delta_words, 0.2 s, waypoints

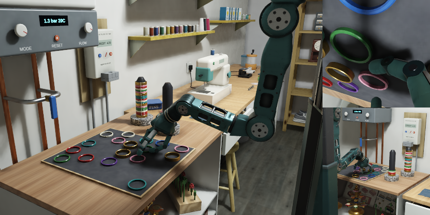R -41 502 1043, -43 89 -12, 44 10 -89, 94, tips 0 -81 152, -2 -1 144, -73 42 153. Base. Camera 523, 0 30 96, 100 0 0

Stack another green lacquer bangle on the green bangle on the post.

R left 1 down 7 tipaway 0t500499500i501500500m500500500 B500500500
